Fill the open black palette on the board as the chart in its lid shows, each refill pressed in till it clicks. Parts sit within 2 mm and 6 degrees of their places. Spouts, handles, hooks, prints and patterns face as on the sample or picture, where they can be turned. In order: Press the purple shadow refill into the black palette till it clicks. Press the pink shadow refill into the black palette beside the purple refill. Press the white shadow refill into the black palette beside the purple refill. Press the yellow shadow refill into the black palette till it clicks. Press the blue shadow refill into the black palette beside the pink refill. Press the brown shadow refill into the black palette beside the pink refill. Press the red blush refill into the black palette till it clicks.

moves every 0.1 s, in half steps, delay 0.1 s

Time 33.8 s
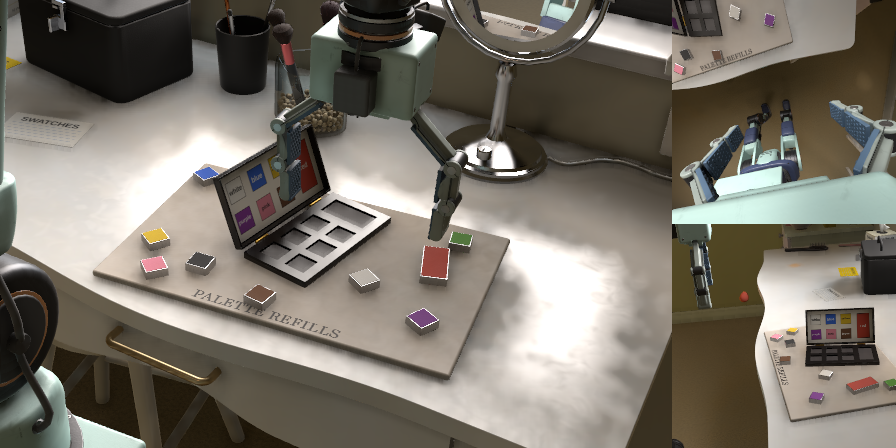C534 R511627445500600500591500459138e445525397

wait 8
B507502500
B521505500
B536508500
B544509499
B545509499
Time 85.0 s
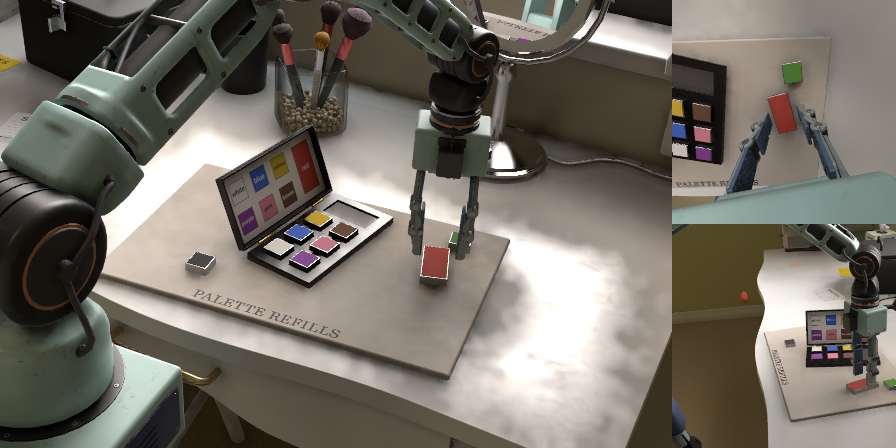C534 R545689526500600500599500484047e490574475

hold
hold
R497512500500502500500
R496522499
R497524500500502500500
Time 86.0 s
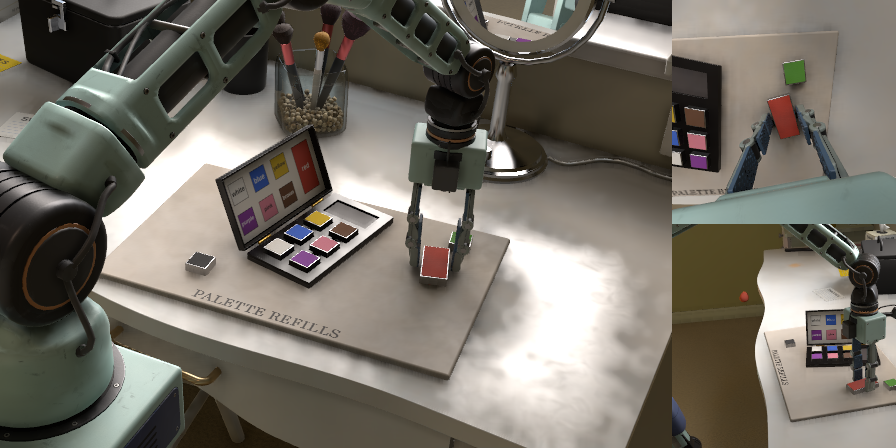C534 R544694526500600500599500483040e491576476

hold
hold
R500492500
R499480501500498500490
R496464507500486500500
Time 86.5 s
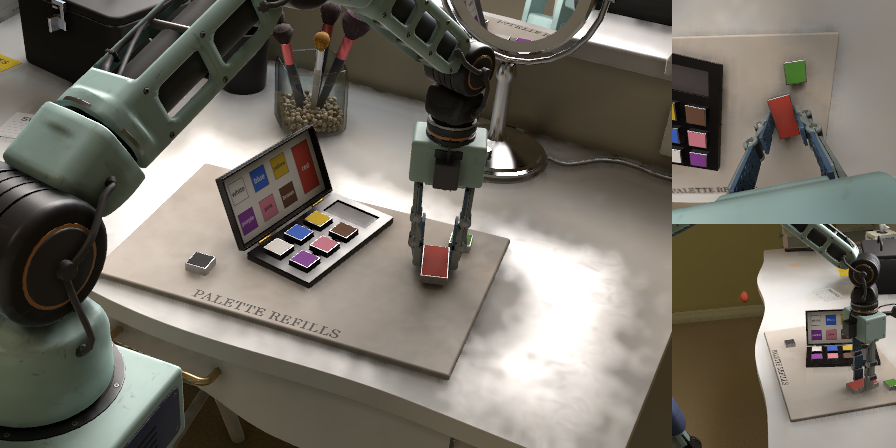C534 R544693526500600500599500485037e491576476

R490456513500474500500
R480460525500468500500
R470468538500464500500
R463482545499464501500
R460490548500462500500
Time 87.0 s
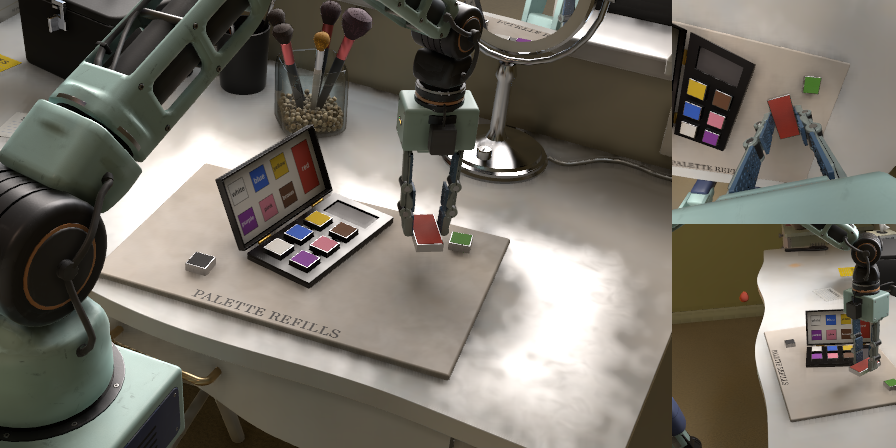C534 R539683533500600500599500512037e488572475

R459498546500462500500
R457502545500462500500
R460504545500464500500
R459506544500462500500
R459510544500462500500
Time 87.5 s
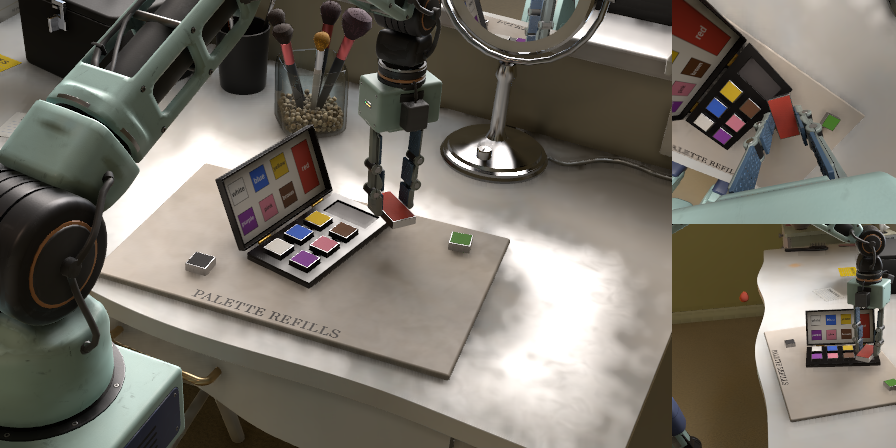C534 R528683545500600500589500546037e485574479

R457514542501462501500
R460514537503464500500
R463516531501464499500
R474514520500468500500
R486514511500472500500
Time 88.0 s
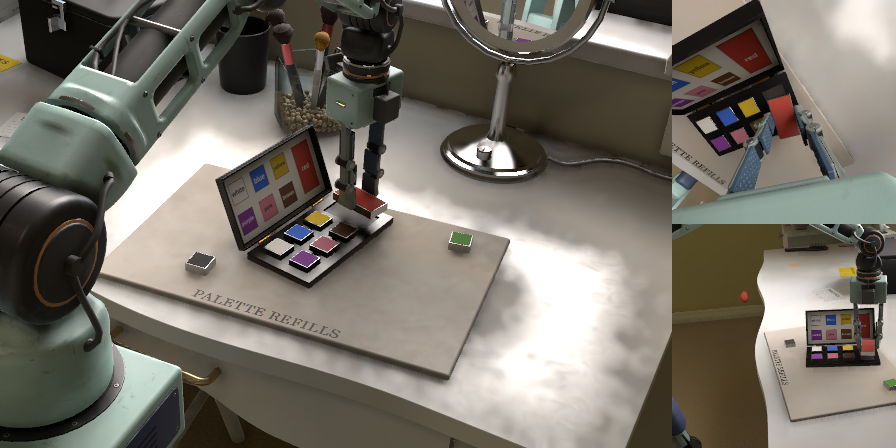C534 R517687555501600500568499574037e481579484

R494508503501484501500
hold
R500498500500500500500
hold
R500502500
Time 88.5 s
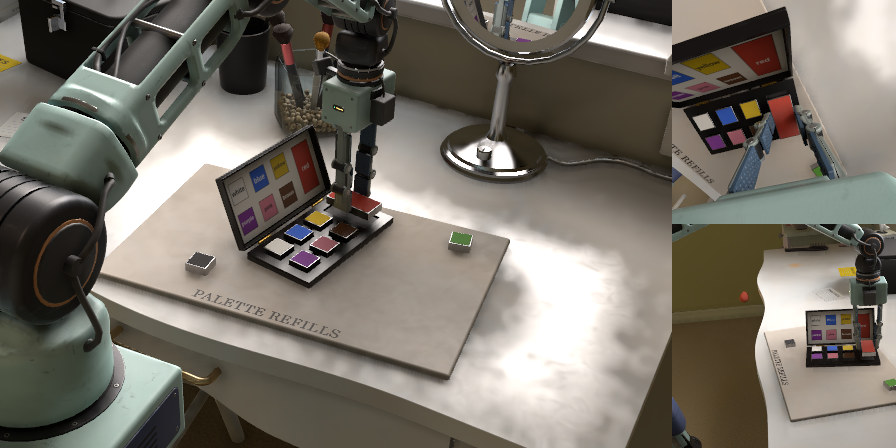C534 R516689556500600501560500580037e482581484

R499506499
R496510499
R497512500
R497516500
R500522500
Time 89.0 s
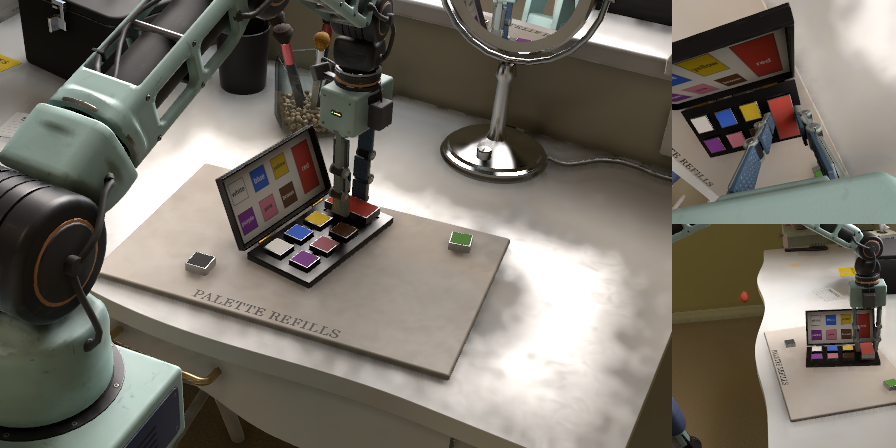C534 R515691556500600500560500580037e482581485

R500526500
R500518500
hold
R500510500e493500504
R500502500
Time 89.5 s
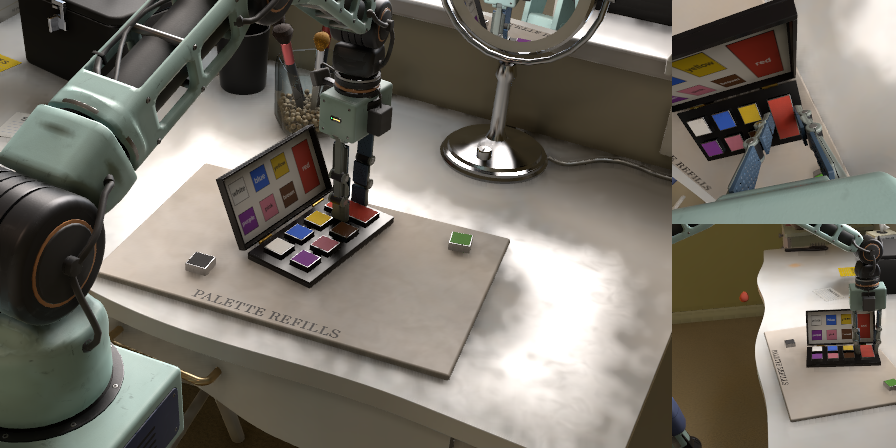C534 R515693556500600501560499580037e482583485

hold
R500500500
hold
hold
R500500500500500500510
R500500500500500500506
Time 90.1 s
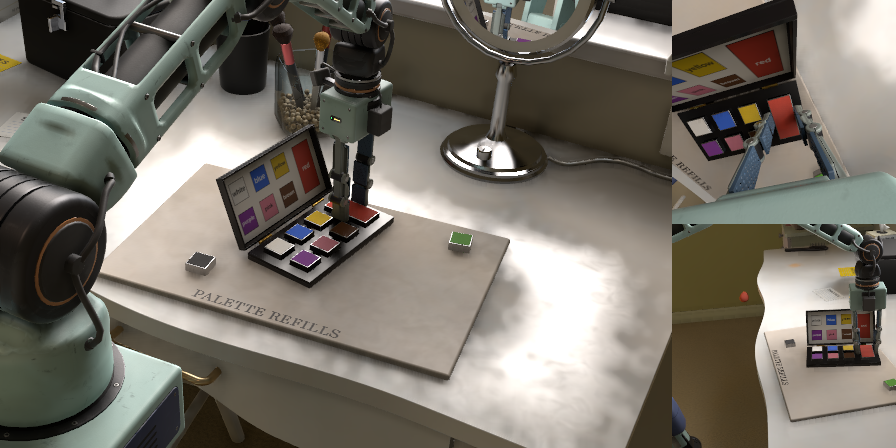C534 R515693556500600501560500580037e481583485

hold
hold
R501494499
R501482499
R504462496
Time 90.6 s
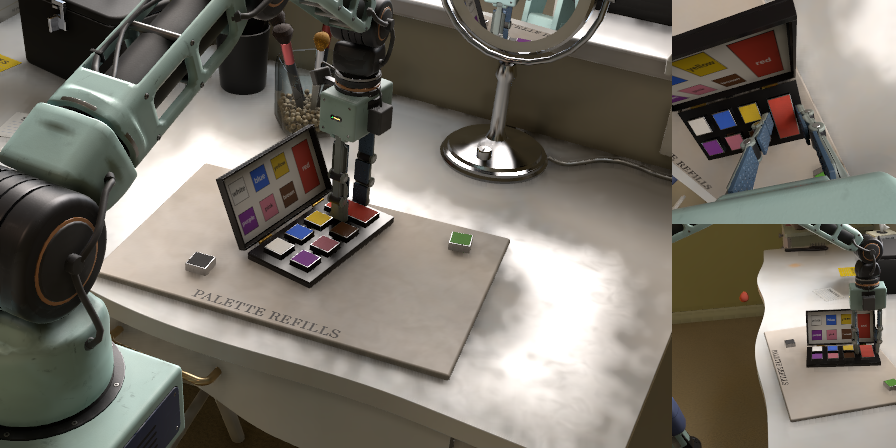C534 R515692556500600501560499580043e481582485

R511438492
R516420487500500500521
R516414487
R516416490
R514422492
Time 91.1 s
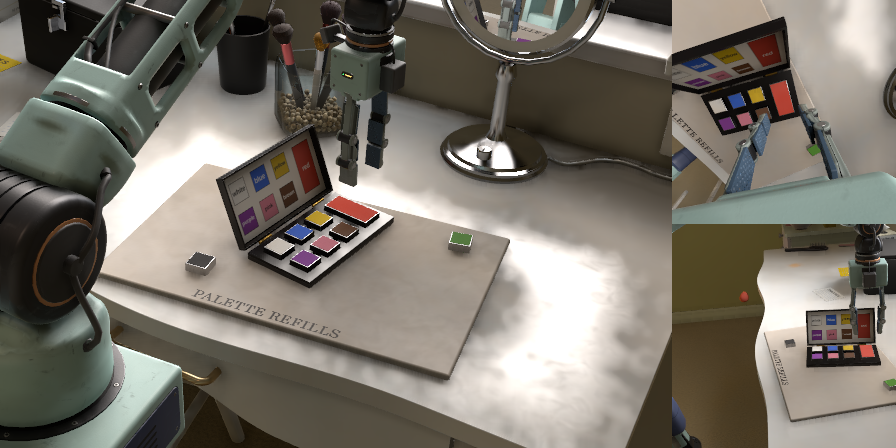C534 R519673553500600501560499580059e481572480

R511436492
R507456493
R504478496
R503494500
hold
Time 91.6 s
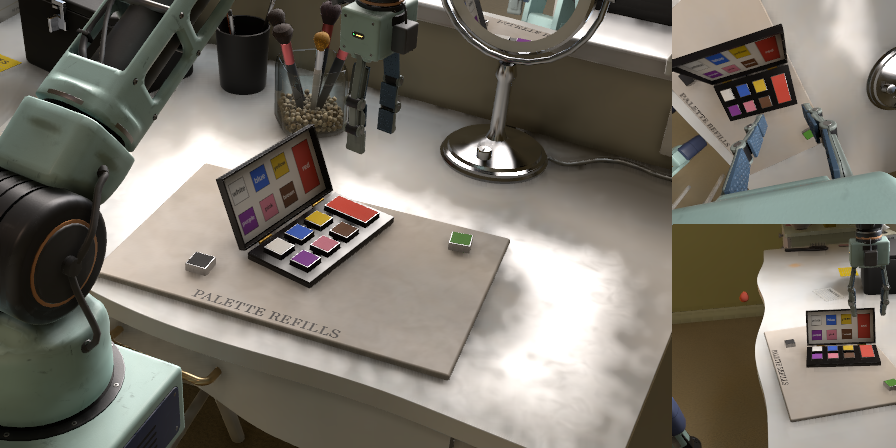C534 R521660552500600501560499580064e480567477

hold
hold
hold
hold
hold
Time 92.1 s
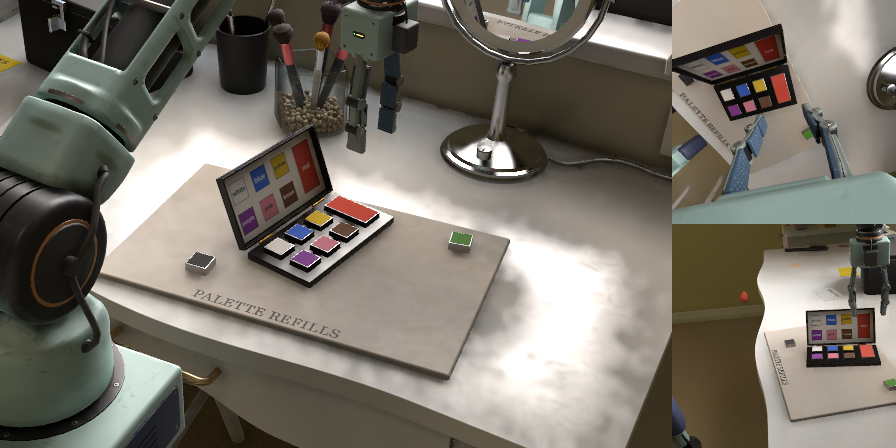C534 R521660552500600501560499580064e480567477

hold
hold
hold
hold
hold
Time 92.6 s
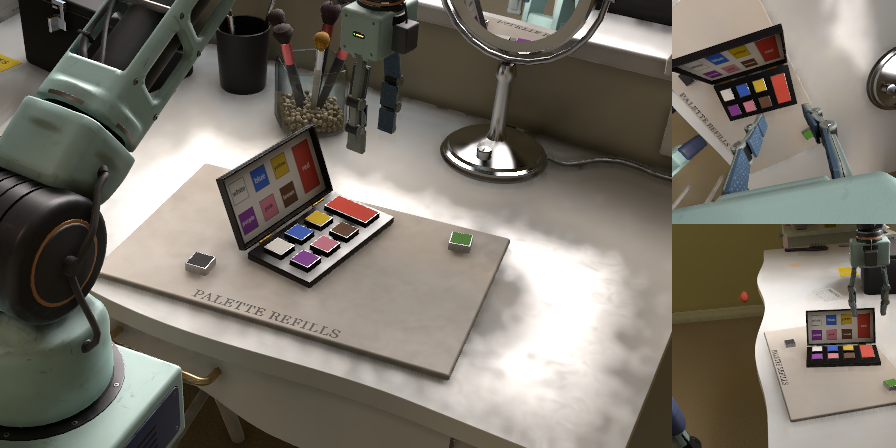C534 R521660552500600501560499580064e480567477

done
